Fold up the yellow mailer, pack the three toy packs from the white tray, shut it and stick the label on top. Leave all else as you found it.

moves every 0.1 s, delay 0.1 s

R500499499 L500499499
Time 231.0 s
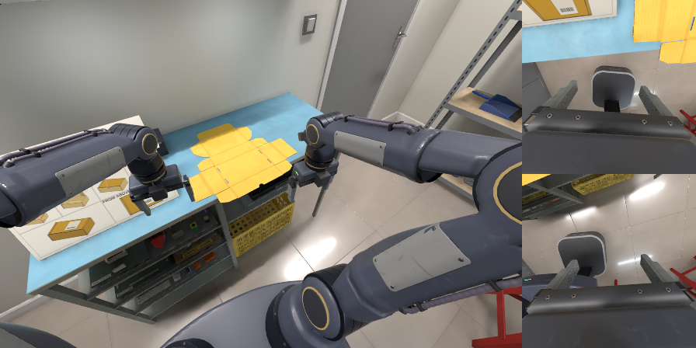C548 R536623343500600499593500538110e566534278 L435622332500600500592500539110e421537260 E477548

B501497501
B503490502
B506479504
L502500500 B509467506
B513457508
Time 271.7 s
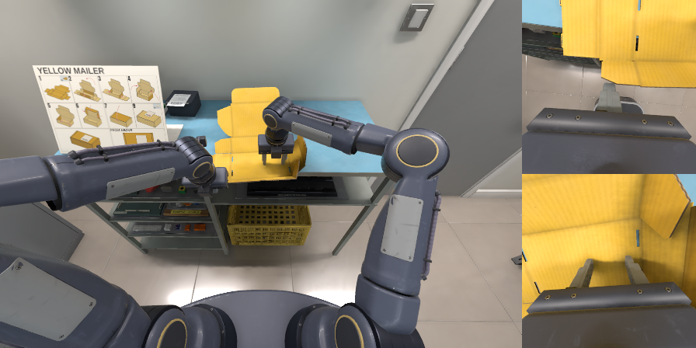C548 R512631382500598517600500502056e571566322 L463628348500594534600500502000e421536273 E500549

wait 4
L500499500
hold
L501499500
hold
hold
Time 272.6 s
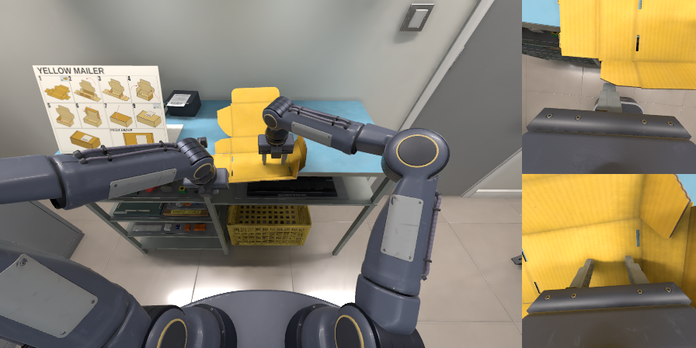C548 R512631382500598517600500502056e571566322 L463628349500594534600500502000e421536274 E500549

hold
L501493508500500499500
L501487517501499497500
L501490526501499496500
L500497530500499496500
L502504531500499496500
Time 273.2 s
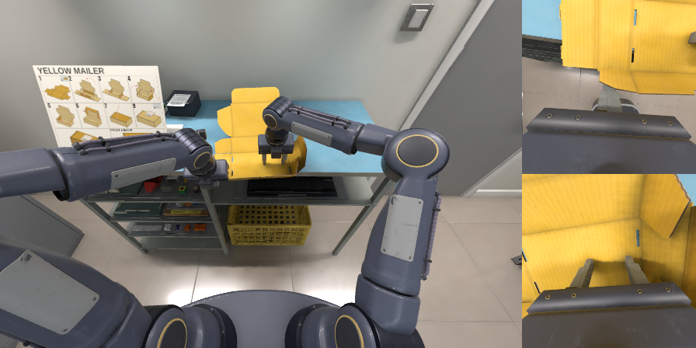C548 R512631382500598518600500502056e571566322 L464625355502594535600496503000e421537277 E500549

L505506530501498495500e498510528
Re502505503 L511510528500498496500
L519508526500498496500
L526502518501499496500
L529499512501499496500
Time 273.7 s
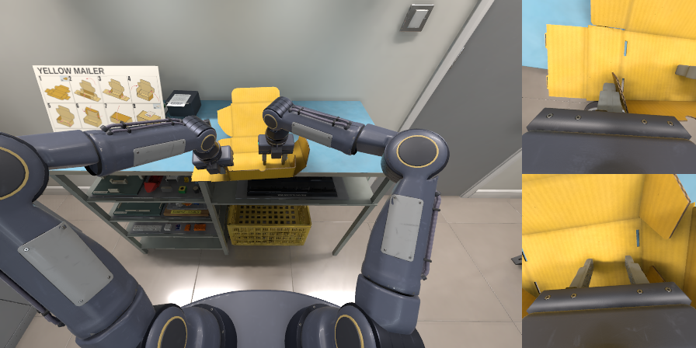C548 R512631382500598517600500502056e572567322 L468628370509594534599489505000e422542291 E500549

L529499504501499496500
L523499499501500496500
L503499500501505496500
L483497504502510496500
L469492508503514495500
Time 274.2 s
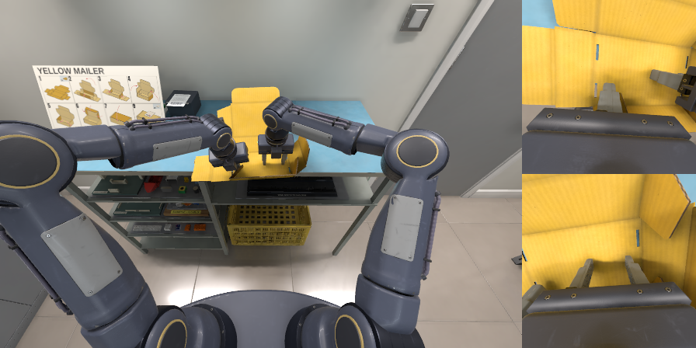C548 R511631382500598518600500502056e572567322 L479627373516592535598482504000e424543296 E500549

L466488509503517494500
L466485513503518494500
L466487517503518494500
L470491522503518495500
L471495527503519495500
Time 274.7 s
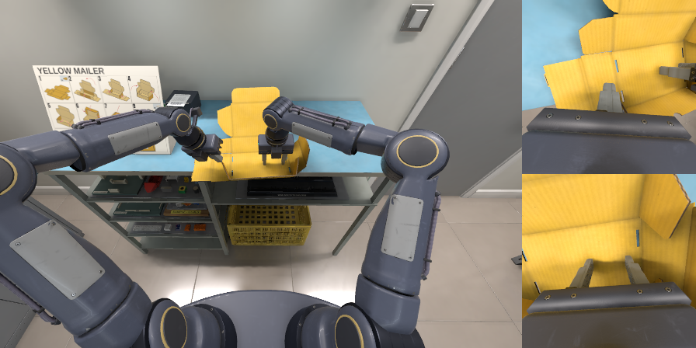C548 R512631382500598518600500502056e572567322 L463622379535588532593473475000e410548292 E500549

L473497530503519494500
L475499530503517494500
L481503535502513496500
L489507541502509498500
L505513542501505499500
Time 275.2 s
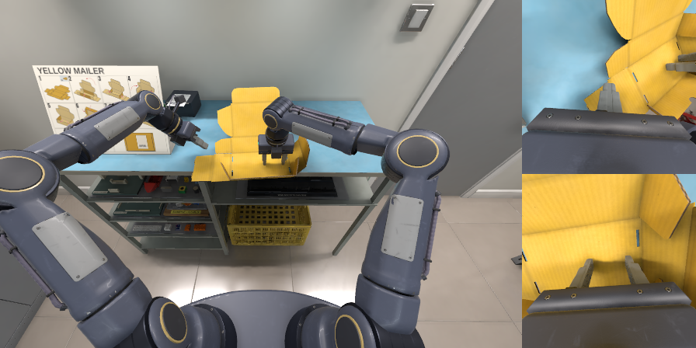C548 R512631382500598517600500502056e572567322 L449621394552583523578466448000e402565305 E500549

L518516538
L530514523e519519525
L533510507
L522499489
L509489478
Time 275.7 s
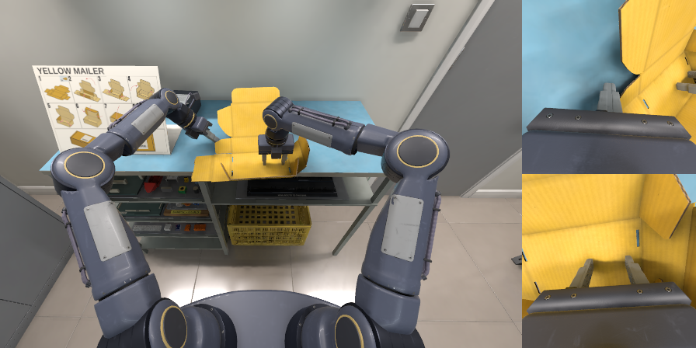C548 R512631382500598517600500502056e572567322 L458628409554582521575465444000e410577320 E500549

L503488470
L503496467
L505501467
L509505468
L515507471
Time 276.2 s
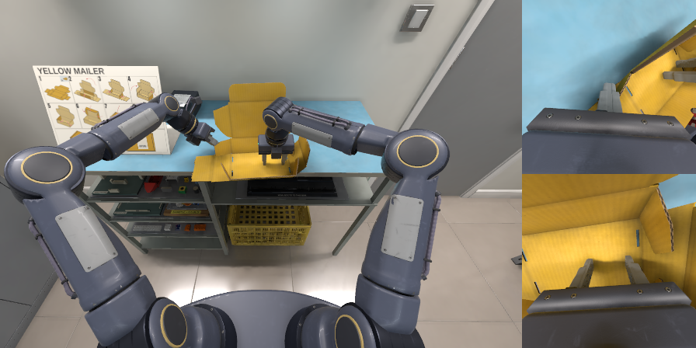C548 R512631382500598518600500502056e572567322 L462625394553582522576466444000e404565307 E500549

L522506476
L528502483
L531500490
L530499499
L526500504
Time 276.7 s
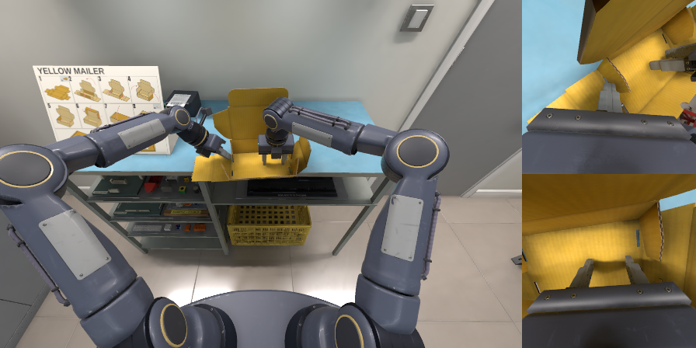C548 R512631382500598518600500502056e572567322 L473627385553582522576466444000e406561305 E500549

L516500505
hold
hold
hold
hold
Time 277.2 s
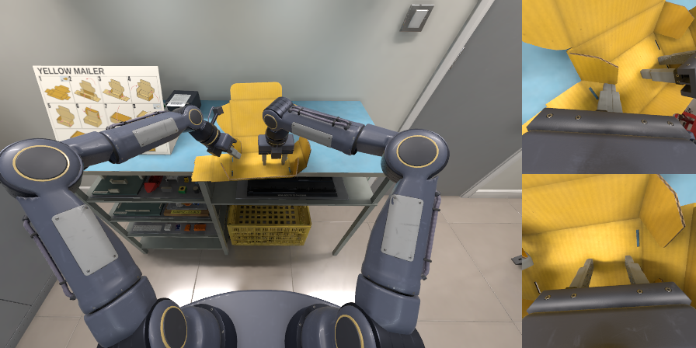C548 R512631382500598517600500502056e572567322 L480627387553582521575466444000e409562309 E500549

hold
hold
L490498494502495502500
L480496488504490504500
L472490484506486505500
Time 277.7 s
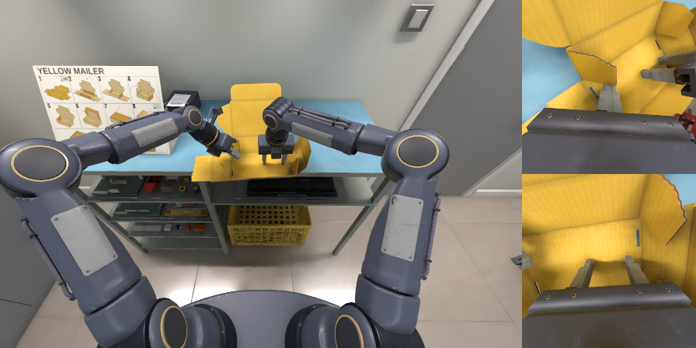C548 R512631382500598517600500502056e572567322 L478627386552582523577467445000e409560307 E500549

L470485483506485506500e500472460
L470484481506484507500
L471487479506484507500
L472492475506483507500
L473499471506483507500
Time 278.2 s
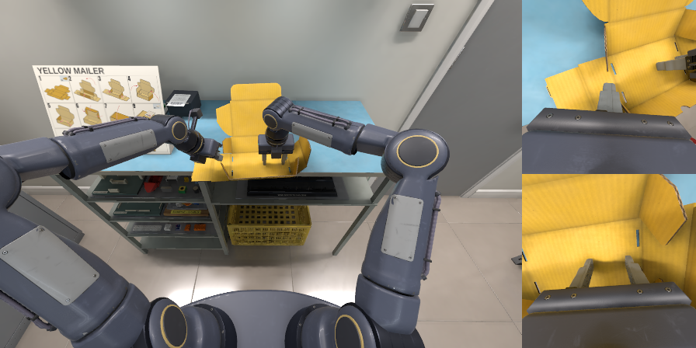C548 R512631382500598518600500502056e572567322 L463621377534583544592481466000e410545286 E500549

L475503469506484506500
L474504468507483506500
L475504469506483507500
L476507471506484507500
L481519478504487505500
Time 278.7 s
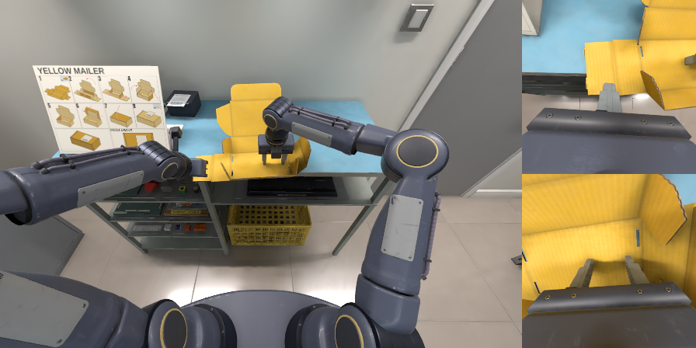C548 R512631382500598518600500502056e572567322 L450622362509579560600494493000e418535265 E500549

L486531484503491503500
L493535496
L498531505
L499520514
L499507518
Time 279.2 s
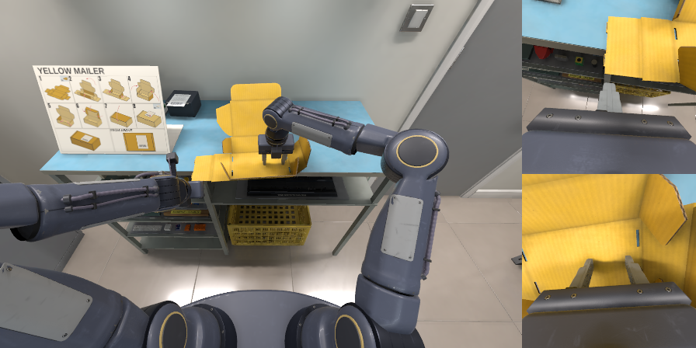C548 R512631382500598517600500502056e572567322 L444637357496577564600500506000e418537273 E500549

L500488514
L504473509
L511463505
L518461506
L526462505501500500500
